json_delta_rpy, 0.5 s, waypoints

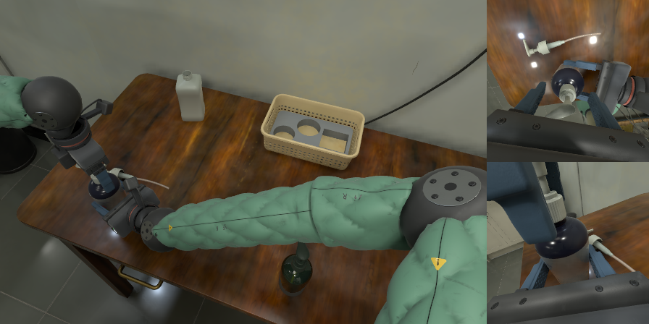R 481 422 58, 0 95 -31, 100 0 0, 64. L 481 421 145, 0 0 -100, -11 -99 0, 76. Base. Camera 346 -75 722, 49 36 -79, 60 -80 0

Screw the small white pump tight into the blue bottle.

{"right": {"position": {"x": 0.0, "y": 0.1, "z": -0.4}, "rotation": {"roll": 0.0, "pitch": 0.1, "yaw": 0.0}, "grip": 0.53}, "left": {"position": {"x": 0.0, "y": 0.7, "z": -0.2}, "rotation": {"roll": 0.1, "pitch": 0.2, "yaw": 60.6}}}
